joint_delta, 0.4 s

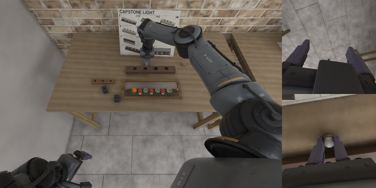R joints 81 45 -112 38 -66 17 -41, 550 -567 864, 0 -1 -100, -79 -62 0, 27. L joints 140 21 -132 134 -45 21 -155, 340 121 1077, 0 0 -100, 20 -98 0, 94. Torso joints 455. Base. Head -52 63. Camera 199 -50 1568, 28 -36 -89, -79 -62 0

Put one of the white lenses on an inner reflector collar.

R508505501509494496500474 B500500500 E501500
